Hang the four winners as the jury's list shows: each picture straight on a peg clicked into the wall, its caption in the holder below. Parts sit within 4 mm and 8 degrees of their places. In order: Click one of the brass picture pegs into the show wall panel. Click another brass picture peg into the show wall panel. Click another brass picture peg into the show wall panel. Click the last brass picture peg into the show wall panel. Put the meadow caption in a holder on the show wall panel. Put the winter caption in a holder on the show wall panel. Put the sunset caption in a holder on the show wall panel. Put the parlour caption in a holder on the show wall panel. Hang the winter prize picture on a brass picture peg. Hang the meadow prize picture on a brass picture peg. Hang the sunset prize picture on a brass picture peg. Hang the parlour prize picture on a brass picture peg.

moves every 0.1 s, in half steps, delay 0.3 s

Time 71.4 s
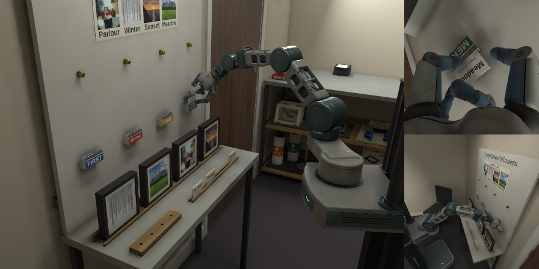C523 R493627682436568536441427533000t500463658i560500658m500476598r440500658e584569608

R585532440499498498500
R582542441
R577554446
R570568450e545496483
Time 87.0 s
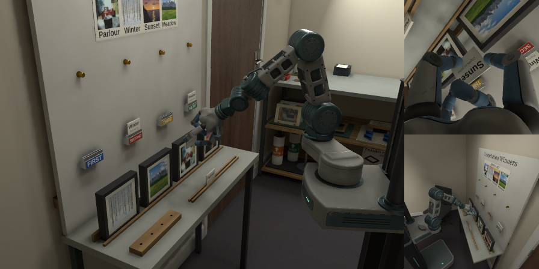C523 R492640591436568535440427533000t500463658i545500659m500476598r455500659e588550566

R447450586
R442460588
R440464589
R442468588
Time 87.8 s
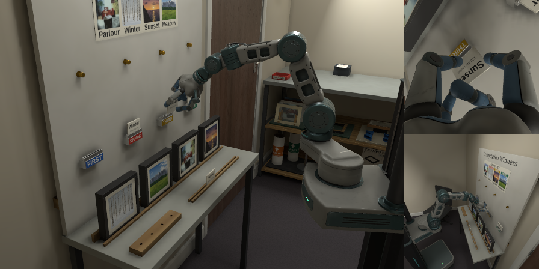C523 R470617628436569535440427533000t500463658i545500659m500476598r455500659e577555579

R490536507
R496524502
hold
hold
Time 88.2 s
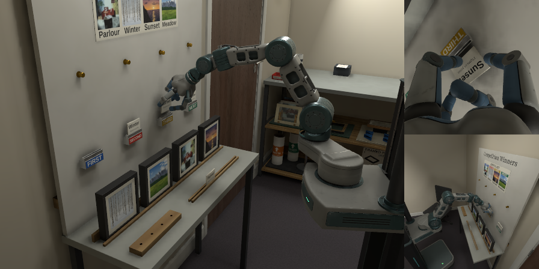C523 R465623634436568535440427533000t500463658i545500659m500476598r455500659e570559583

R501498497
hold
hold
hold
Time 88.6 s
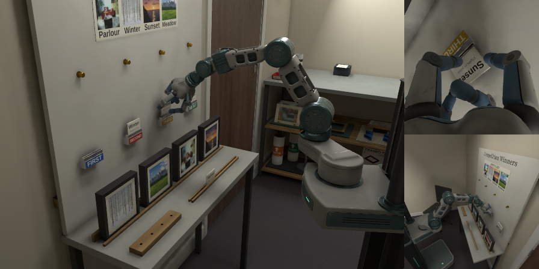C523 R465624634436568535440427533000t500463658i545500659m500476598r455500659e570559583

R500504500
R500506500
R500508500499500498500
R500506500
R500506500
R500508500
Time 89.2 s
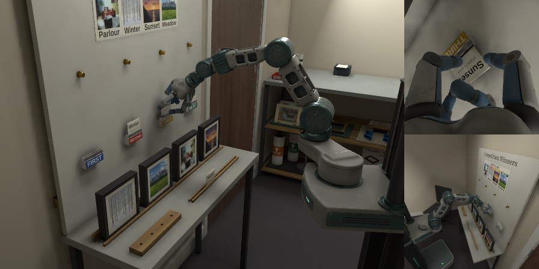C523 R465625634436568535440427533000t500463658i545500659m500476598r455500659e570559583

R500510500e500508504
R500510500
R501510502
R500508500
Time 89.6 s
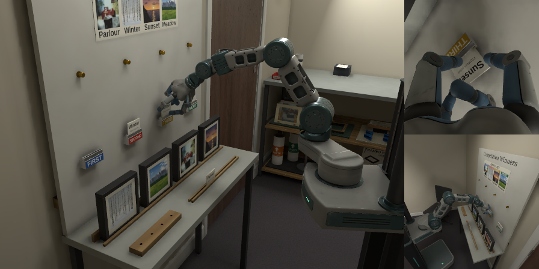C523 R465626634436569535440427533000t500463658i545500659m500476598r455500659e569560583

R500506500
hold
hold
hold
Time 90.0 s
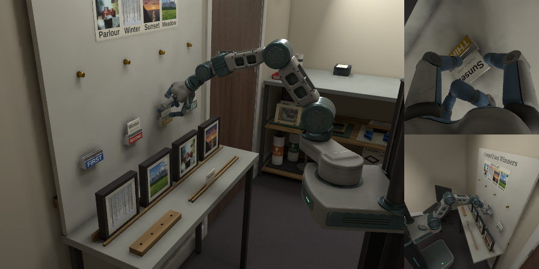C523 R465628634436569535440427533000t500463658i545500659m500476598r455500659e569561584

Ri513500500r487500500
Ri520500500r480500500
Ri522500500r478500500
Ri512500499r488500499
Ri501500498r500500498
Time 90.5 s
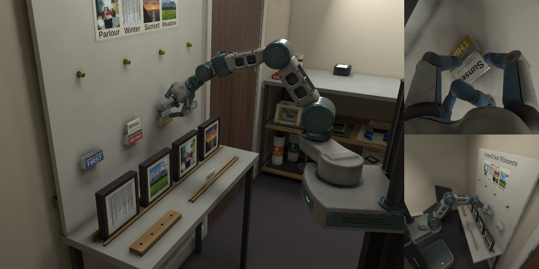C523 R465628634436569535440427533000t500463658i546500659m500476598r454500659e569561584

Ri496500499r505500499
Ri496500499
Rr502500499
hold
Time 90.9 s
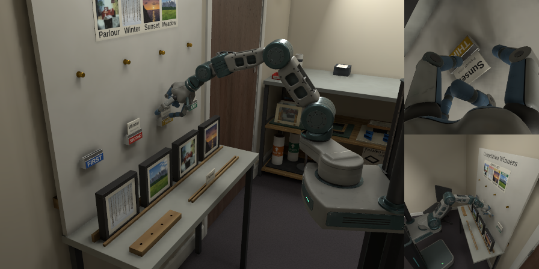C523 R465628634436569535440427533000t500463658i564500659m500476598r435500659e569561584

Ri499500500
hold
hold
R503496497
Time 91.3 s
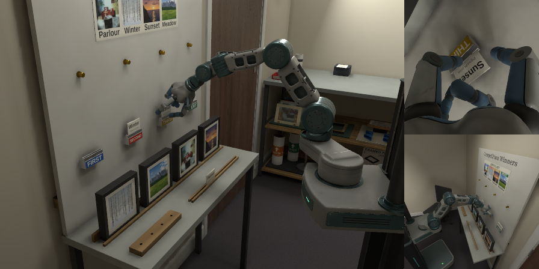C523 R465628634436569535440427533000t500463658i561500658m500476598r440500658e569561584

R521478487
R544462475
R567472458
R581498446
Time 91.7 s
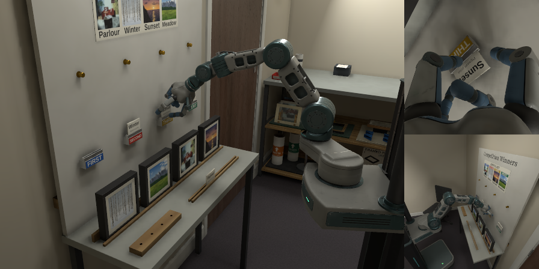C523 R466628633436569535440427533000t500463658i560500658m500476598r440500657e571560583

R584520438
R584532438500500500500
R581544439
R576556444
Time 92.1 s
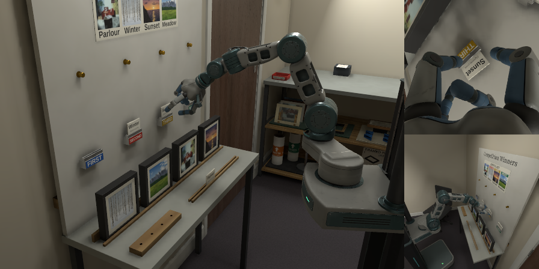C523 R478624626436568535440427533000t500463658i560500658m500476598r440500657e582554579

R568568449
R561580454
R553588460
R548592464e472516495
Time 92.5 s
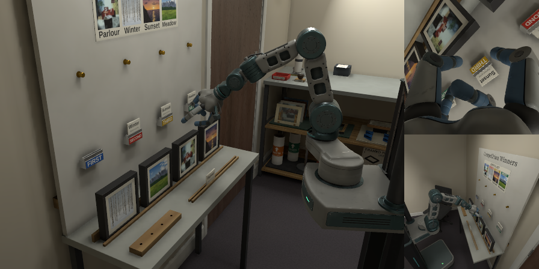C523 R495632613436568535440426532000t500463658i560500658m500476598r440500657e595550573

R544596466e460528493
R543596469
R530600474
R519600483
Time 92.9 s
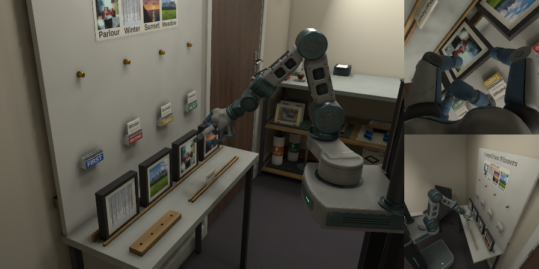C523 R506650605436568535440427533000t500463658i560500658m500476598r440500657e593551572

R509588492
R506564498
R502534499
R500512500
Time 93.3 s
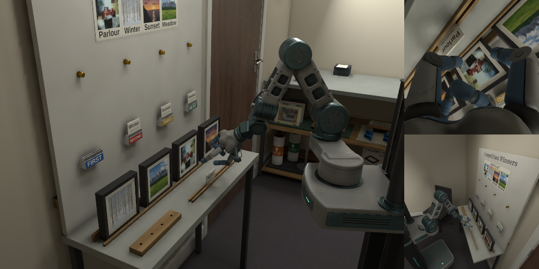C523 R513671599436568535440427533000t500463658i560500658m500476598r440500657e578560569

Re533510501
Re535508500
Re535508500
hold
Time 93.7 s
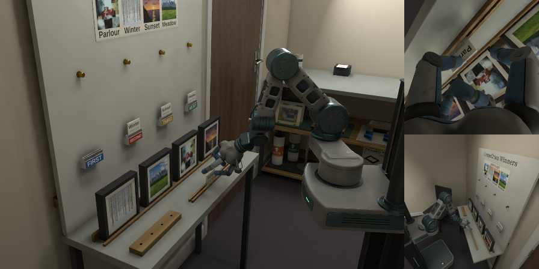C523 R514680599436568535440427533000t500463658i560500658m500476598r440500657e570567568

hold
R500520500
R500542500
R498550501
R500542500
R502530499
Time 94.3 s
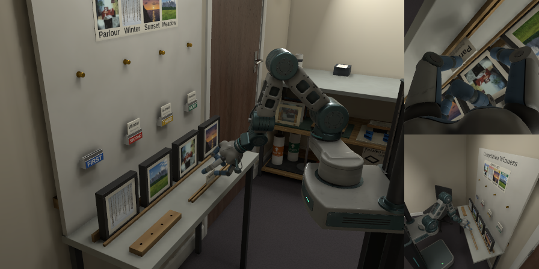C523 R514681599436568535440427533000t500463658i560500658m500476598r440500657e569568568

R500518500
R500508500
Re520504500
Re522504501
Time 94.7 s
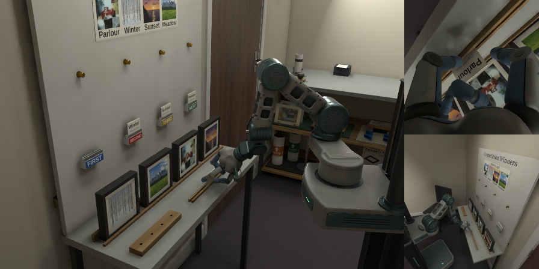C523 R513690599436568535440427533000t500463658i560500658m500476598r440500657e562576567

hold
hold
hold
Ri482500500r516500500
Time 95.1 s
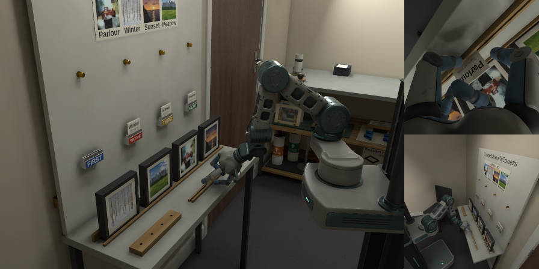C523 R513691599436568535440427533000t500463658i560500658m500476598r440500657e563577567

hold
Ri483500499r516500500
Ri491500499r511500500
R500500500i490500499r513500500
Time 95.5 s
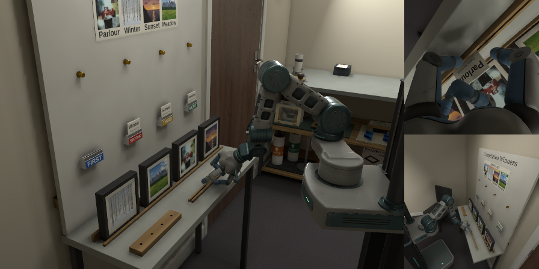C523 R513691599436568535440427533000t500463658i557500658m500476598r443500657e563577567

Ri487500498r515500499
hold
hold
hold
